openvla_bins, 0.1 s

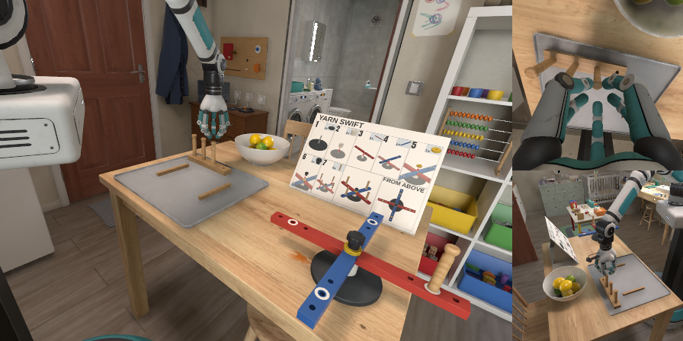R -166 -145 969, -7 91 40, 16 40 -90, 33, tips 0 -25 146, 23 -7 147, 15 20 146, -14 19 147, -23 -7 146. Base. Camera 1175, 8 -91 -40

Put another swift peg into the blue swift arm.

127 139 133 129 127 130 54 128 128 128 128 128 128 128 128 128 128 128 128 128 128 128 128 128 128
